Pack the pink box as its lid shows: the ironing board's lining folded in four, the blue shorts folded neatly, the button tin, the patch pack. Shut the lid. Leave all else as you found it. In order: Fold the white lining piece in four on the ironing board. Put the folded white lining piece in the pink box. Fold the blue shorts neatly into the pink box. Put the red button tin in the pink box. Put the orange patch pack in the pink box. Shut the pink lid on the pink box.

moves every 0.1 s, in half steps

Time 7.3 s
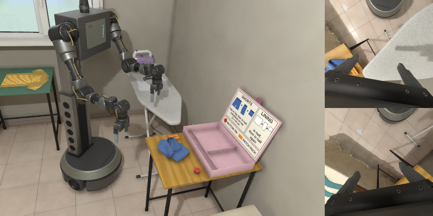C532 R456733537500600500538500593110e392686579 L505709624500600500538500593110e451672678

hold
R511490500499496493500 L496500509498500495500
R530478501495490482500 L491498520496500489500
R543468502493484473500 L484498530493500486500
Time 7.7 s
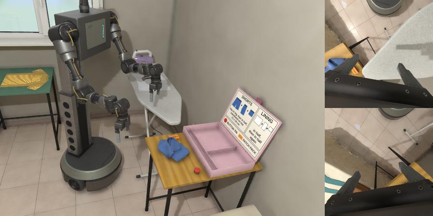C532 R460730536508600498533499594110e392687581 L503709626505600498538500593110e450674681

R547464504492482470500 L483498532494500484500
R546464501492484470500 L483498532494500484500
R547464499493484473500 L484498530494500484500
R548464500493482473500 L484498530494500484500
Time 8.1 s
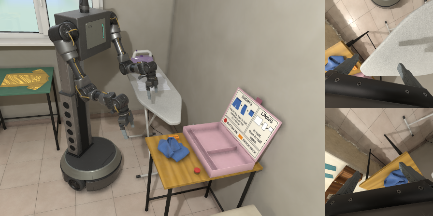C532 R470722537530595495520499598110e395687587 L500708633517598493538500593110e445682691

R548464502492482470500 L484498530494500484500
R541452501495482473500 L482494536493500486500
R532434501498482479500 L478492543496500489500
R529422500501480483500 L477490547497500492500
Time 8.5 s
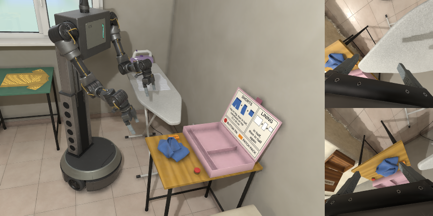C532 R478710537547588498507499600110e404683595 L496707641527596489538500593110e441687703

R527420499503478484500 L474488548497500492500
R526420496503478484500 L474488548497500492500
R525420498501478483500 L476488548497500492500
R525418498501478483500 L476488548497500492500
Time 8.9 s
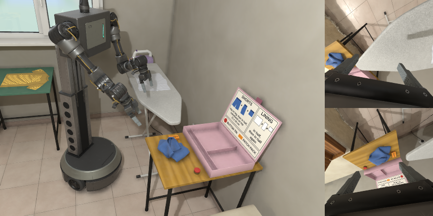C532 R484693536557582508489498599110e419673598 L490704651532594487538500593110e436690714

R524418500502480486500e553450494 L476488548497500492500
R525418498502480486500e548450487 L475488546499500493500
R525420498503478484500 L475488546499500493500
R525420498503478484500 L476488548497500492500
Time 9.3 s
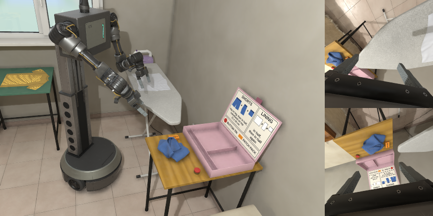C532 R489676536564574519474498596110e430662596 L485701661538591485538500593110e432692726

R524420500501478483500 L476488548497500492500
R517440501500484489500 L482492536498500495500
R509470500 L490496517
hold
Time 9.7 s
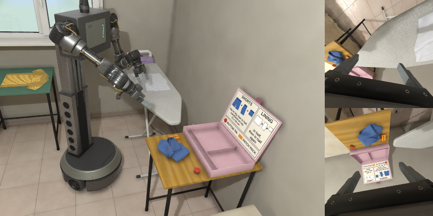C532 R492666536567570525465500594110e437653593 L482700668541590483538500593110e429692734

R499500497501500498500
hold
hold
hold
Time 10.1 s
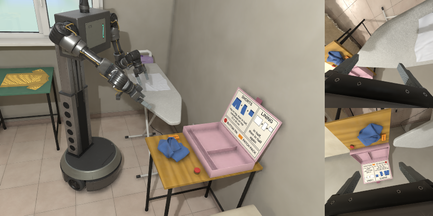C532 R492666536568569526465500594110e437652593 L482700667541590484538500593110e429692734

R500500500
B500500501
B500500507
B500500518
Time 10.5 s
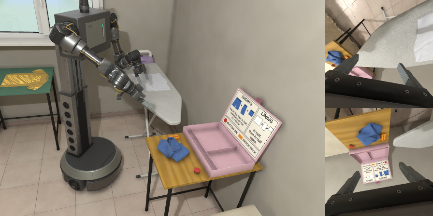C532 R494666537567569527463500593110e437652594 L482700669541590484537500593110e428692735

B500500530
R502498505 B500500541
R504498506 L500500504 B500500551
L500500504 B500500559
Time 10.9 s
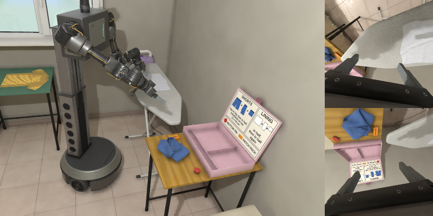C532 R511666556563569535451500587110e446652603 L481700685543590490524500597110e420692742

R501500503 B500500567
R499500502 B500500572
B500500575
L499500502 B500500577
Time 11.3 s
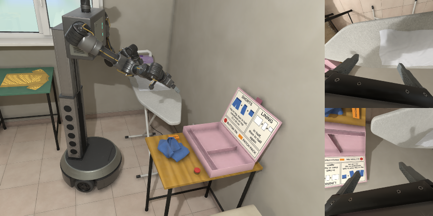C532 R532666591554569548433500574110e458652621 L475700710544590500502500600110e403692752

B500500577
L500500500500498500500 B500500574
B500500572
B500500566
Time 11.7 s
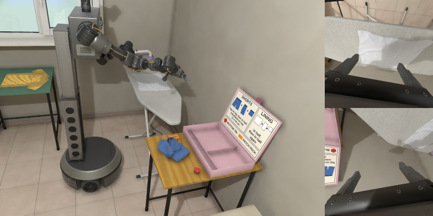C532 R545666630542569559418500558110e466652643 L463700733543590509479500598110e384692758

B500500558
B500500549
R499500497 B500500539
R500500496 B500500528
